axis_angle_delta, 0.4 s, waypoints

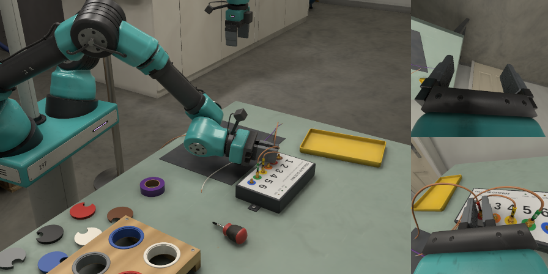R 827 -32 63, 98 19 -12, 19 -98 0, 13. L 534 441 201, 0 0 -100, 0 100 0, 94. Camera 1147 -1067 684, -39 79 -47, 90 43 -2

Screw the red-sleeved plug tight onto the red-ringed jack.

right position: -0.1 0.0 0.0; rotation: 0.01 0.02 1.00 4.8; gripper: 0.0
